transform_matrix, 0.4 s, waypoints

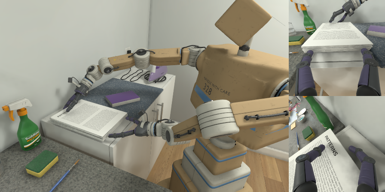R 716 -344 49, 67 41 -61, 22 -90 -36, 65, tips 0 -41 146, 0 41 147. L 493 -139 33, 68 -68 -26, -71 -71 0, 126, tips 0 75 146, 0 -74 147. Camera 655 513 533, -34 -82 -45, -93 36 5
right matrix: 0.706 0.220 0.673 0.716 -0.110 -0.905 0.411 -0.344 0.699 -0.365 -0.615 0.049; gripper: 0.065; thumb: 0.000 -0.041 0.146; index: 0.000 0.041 0.147
left matrix: 0.183 -0.707 0.683 0.493 -0.178 -0.707 -0.685 -0.139 0.967 0.004 -0.255 0.033; gripper: 0.126; thumb: 0.000 0.075 0.146; index: 0.000 -0.074 0.147

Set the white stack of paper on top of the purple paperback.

right matrix: 0.707 0.220 0.673 0.699 -0.111 -0.905 0.412 -0.329 0.699 -0.365 -0.615 0.049; index: 0.000 0.040 0.147
left matrix: 0.185 -0.708 0.682 0.501 -0.178 -0.706 -0.685 -0.147 0.967 0.005 -0.256 0.035
